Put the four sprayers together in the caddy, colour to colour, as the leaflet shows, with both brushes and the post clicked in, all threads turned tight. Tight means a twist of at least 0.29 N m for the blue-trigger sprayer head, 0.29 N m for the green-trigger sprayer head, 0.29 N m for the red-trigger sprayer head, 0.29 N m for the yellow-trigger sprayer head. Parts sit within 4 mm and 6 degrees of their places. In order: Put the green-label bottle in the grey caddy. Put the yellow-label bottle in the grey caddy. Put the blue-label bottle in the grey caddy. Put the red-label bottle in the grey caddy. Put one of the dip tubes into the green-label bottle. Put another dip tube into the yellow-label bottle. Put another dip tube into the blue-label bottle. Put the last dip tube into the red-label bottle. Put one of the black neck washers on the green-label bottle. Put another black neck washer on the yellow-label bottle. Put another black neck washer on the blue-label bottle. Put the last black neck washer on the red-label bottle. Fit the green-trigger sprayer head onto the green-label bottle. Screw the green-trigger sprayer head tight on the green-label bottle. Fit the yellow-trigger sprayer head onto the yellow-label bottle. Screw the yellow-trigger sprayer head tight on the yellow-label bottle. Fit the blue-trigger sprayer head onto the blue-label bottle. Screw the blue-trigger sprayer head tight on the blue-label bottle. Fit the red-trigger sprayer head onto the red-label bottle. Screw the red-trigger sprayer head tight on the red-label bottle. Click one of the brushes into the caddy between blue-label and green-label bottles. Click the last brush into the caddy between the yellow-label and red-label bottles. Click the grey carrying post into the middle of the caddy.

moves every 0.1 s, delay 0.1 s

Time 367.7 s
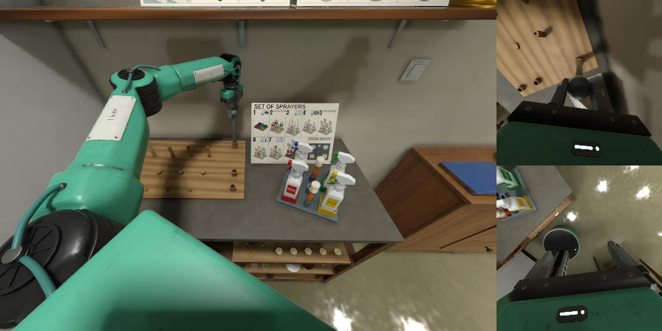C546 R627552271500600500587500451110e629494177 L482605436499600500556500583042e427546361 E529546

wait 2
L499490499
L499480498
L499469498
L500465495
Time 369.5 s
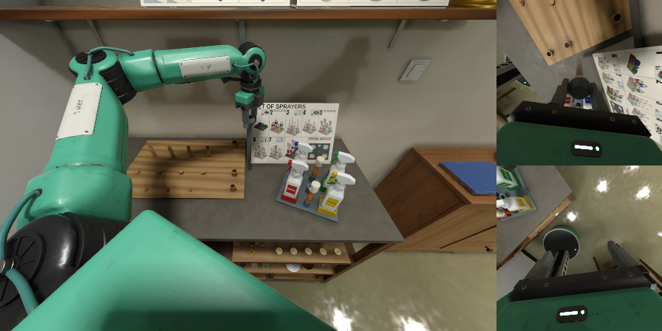C546 R628552271500600500587500451110e629494178 L504588388500600500556500583042e417534357 E529546

L552502472e545491508
L552502476
L550500479
L547500482
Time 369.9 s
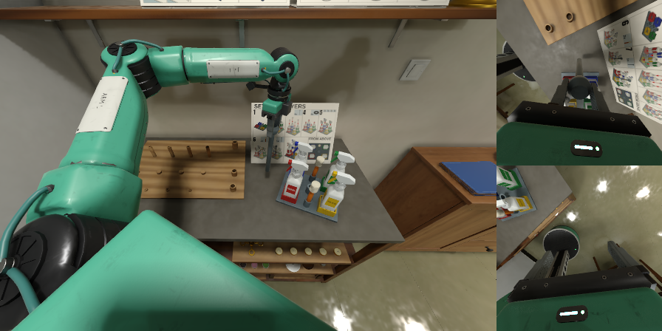C546 R627552271500600500587500451110e629494178 L525589376499600500556500583042e434531360 E529546

L544499482
L543499481
L542499480
L543499479e544497494
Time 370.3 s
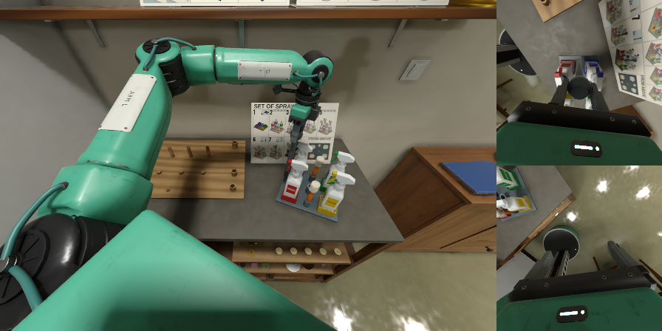C546 R627552271500600500587500451110e629494177 L545589368499600500556500583042e452531360 E529546

L543498480e544497492
L539499481e541498491
L528503486e531503494
L517507492
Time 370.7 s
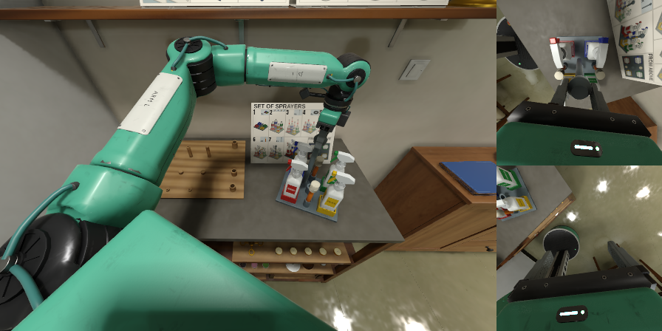C546 R627552271500600500587500451110e628494178 L562589360499600500556501583042e470529357 E529546

L506505497
L501503499
hold
hold
